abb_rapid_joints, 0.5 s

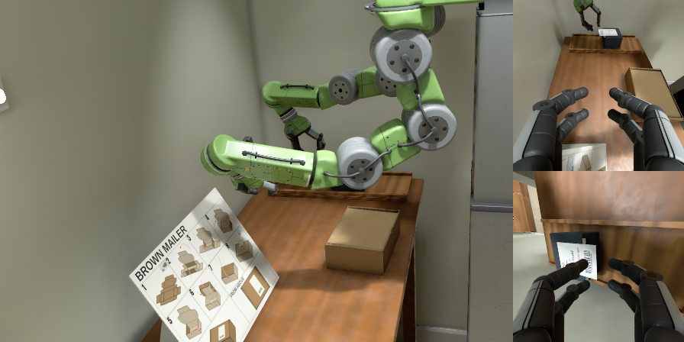R joints 22 21 42 24 47 -149 32, 452 -403 906, -49 -3 -87, 87 7 -49, 28, tips 18 -22 147, 18 22 146, -18 22 146, -18 -22 147. L joints 16 -20 70 55 119 -155 67, 451 116 1026, -6 -77 -64, -100 5 3, 30, tips 19 23 147, 18 -23 146, -18 -22 146, -18 23 147. Torso joints 794. Base. Camera -65 1405 1638, 35 -86 -38, -94 -33 -12
T_ROB_R: MoveAbsJ [21.7,21.2,42.1,23.6,47.4,-148.7,31.8], vmax, fine, tool0;
T_ROB_R: g_MoveTo 27.9;
T_ROB_R: Set_thumb [18.0,-22.1,146.8];
T_ROB_R: Set_index [18.4,21.9,146.4];
T_ROB_R: Set_middle [-18.4,22.0,146.5];
T_ROB_R: Set_ring [-18.4,-21.6,146.8];
T_ROB_L: MoveAbsJ [16.2,-19.7,69.8,55.4,118.8,-154.7,67.5], vmax, fine, tool0;
T_ROB_L: g_MoveTo 29.5;
T_ROB_L: Set_thumb [18.7,22.6,146.6];
T_ROB_L: Set_index [18.4,-22.9,146.4];
T_ROB_L: Set_middle [-18.4,-22.5,146.2];
T_ROB_L: Set_ring [-18.4,22.8,146.5];
Set_torso [793.5];
Set_base [0.0,0.0,0.0];

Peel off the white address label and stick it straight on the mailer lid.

T_ROB_R: MoveAbsJ [21.3,25.0,37.7,21.4,45.5,-148.0,31.9], vmax, fine, tool0;
T_ROB_R: g_MoveTo 28.3;
T_ROB_R: Set_thumb [18.5,-22.6,146.8];
T_ROB_R: Set_index [18.4,21.7,146.9];
T_ROB_R: Set_middle [-18.4,21.6,147.0];
T_ROB_R: Set_ring [-18.4,-21.5,146.7];
T_ROB_L: MoveAbsJ [16.2,-19.7,69.8,55.3,118.8,-154.8,67.5], vmax, fine, tool0;
T_ROB_L: g_MoveTo 29.3;
T_ROB_L: Set_thumb [18.7,23.2,146.7];
T_ROB_L: Set_index [18.4,-22.5,146.5];
T_ROB_L: Set_middle [-18.4,-22.8,146.3];
T_ROB_L: Set_ring [-18.4,23.0,146.1];
Set_base [-0.1,0.0,0.0];
